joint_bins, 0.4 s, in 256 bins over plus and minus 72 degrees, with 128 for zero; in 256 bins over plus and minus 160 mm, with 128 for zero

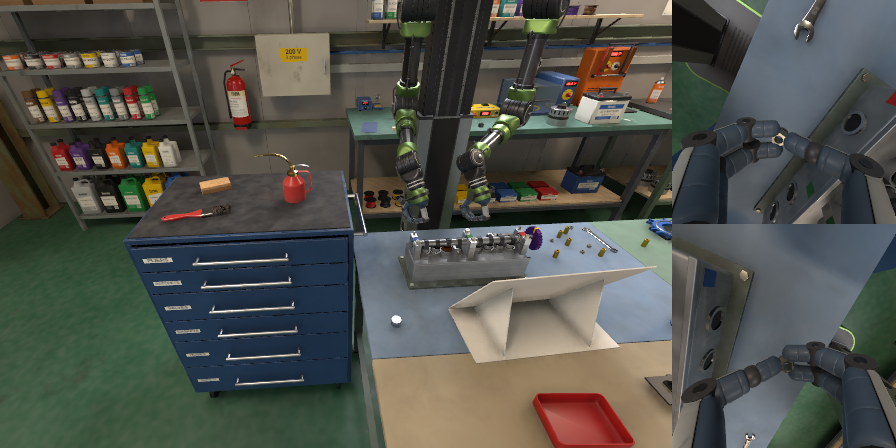R joints 10 -23 97 33 -46 126, 344 -224 109, -1 0 -100, -89 -46 1, 3, tips 0 -11 129, 12 7 130, -12 11 131. L joints -51 -7 84 -41 -71 -92, 345 8 106, 0 1 -100, 91 42 0, 1, tips 0 8 127, 12 -12 130, -12 -8 130. Torso joints 841. Base. Camera 1364 -581 802, -83 4 -56, 6 100 -2

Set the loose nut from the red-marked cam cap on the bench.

118 129 101 122 165 153 0 128 128 128 128 128 128 128 128 128 117 133 98 117 151 141 0 128 128 128 128 128 128 128 128 128 128 128 128 128
